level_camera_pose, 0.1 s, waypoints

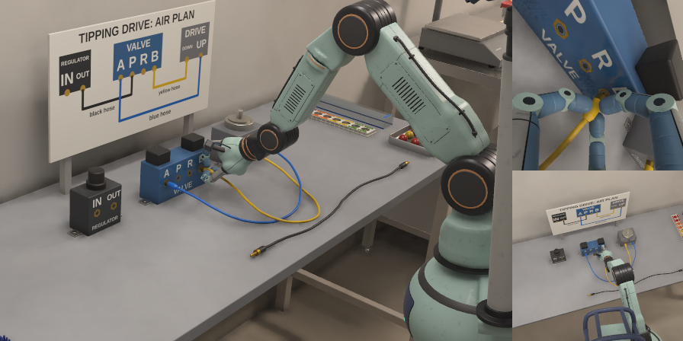R -41 867 1908, -62 62 47, 28 -38 88, 11, tips 0 -15 131, 10 5 131, -12 6 131. Base. Camera 1769, 4 41 91, 100 -9 0
R490717727438562547528462588011t500500500i500500500m500500500 B500500500

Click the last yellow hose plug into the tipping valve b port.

R489717727437561547528461588000t500499500i501500500m501500500 B499500500
